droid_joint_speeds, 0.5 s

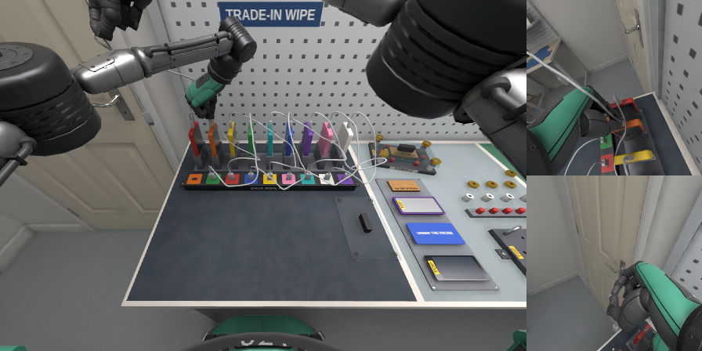R joints 112 -8 -81 51 108 -51 34, 512 281 403, -25 53 -81, 81 57 13, 0, tips 18 39 107, 19 52 108, 6 44 64, -10 42 57, -22 41 52. L joints 101 13 -96 57 67 -111 144, 619 157 194, 22 0 -97, 18 -98 4, 0, tips 15 -41 126, 18 -52 126, 7 -45 63, -10 -43 56, -22 -42 51. Torso joints 287. Base. Head 0 43. Camera 118 0 490, 67 0 -74, 0 -100 0

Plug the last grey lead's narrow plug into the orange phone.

[0.00, 0.00, 0.00, -0.01, 0.00, 0.00, 0.00, 1.00, 0.000, 0.000, 0.000, 0.000, 0.000, 0.000, 0.000, 0.000, 0.000, 0.000, 0.000, 0.000, 0.000, 0.000, 0.000, -0.01, 0.00, 0.00, 0.00, 0.00, 0.01, 0.00, 1.00, 0.000, 0.000, 0.000, 0.000, 0.000, 0.000, 0.000, 0.000, 0.000, 0.000, 0.000, 0.000, 0.000, 0.000, 0.000, 0.000, 0.000, 0.000, 0.000, 0.00, 0.00]
